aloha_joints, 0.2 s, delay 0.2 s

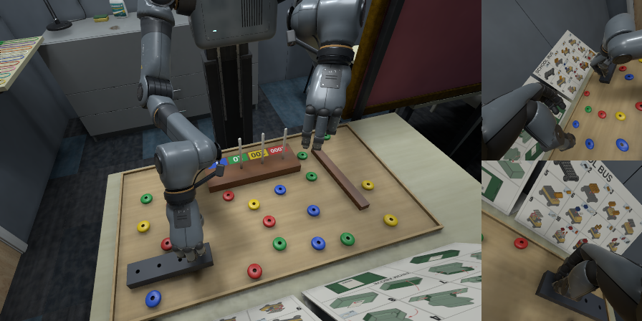R joints 31 21 -17 74 12 -68 29, 695 -258 71, -5 0 -100, 99 -15 -5, 0, tips 17 36 124, 24 54 125, 6 53 125, -13 40 67. L joints 44 13 -23 101 28 -95 14, 620 31 282, 0 1 -100, -86 50 1, 50, tips 17 -13 124, 26 -79 125, 6 -79 125, -13 -40 67. Torso joints 704. Base. Camera 979 -208 631, -68 15 -72, 26 96 -4
[0.774, 0.234, -0.399, 1.765, 0.484, -1.661, 0.250, 0.52, 0.017, -0.013, 0.124, 0.026, -0.079, 0.125, 0.006, -0.079, 0.125, -0.013, -0.040, 0.067, 0.545, 0.359, -0.293, 1.294, 0.210, -1.191, 0.515, 0.00, 0.017, 0.036, 0.124, 0.024, 0.054, 0.125, 0.006, 0.053, 0.125, -0.013, 0.040, 0.067, 0.704, 0.000, 0.000, 0.000]

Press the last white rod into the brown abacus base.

[0.806, 0.229, -0.496, 1.604, 0.623, -1.464, 0.074, 0.46, 0.017, -0.016, 0.124, 0.027, -0.077, 0.124, 0.006, -0.077, 0.124, -0.013, -0.040, 0.066, 0.538, 0.370, -0.278, 1.372, 0.217, -1.261, 0.509, 0.00, 0.017, 0.041, 0.122, 0.024, 0.051, 0.123, 0.006, 0.050, 0.123, -0.013, 0.040, 0.064, 0.703, 0.000, 0.000, 0.000]
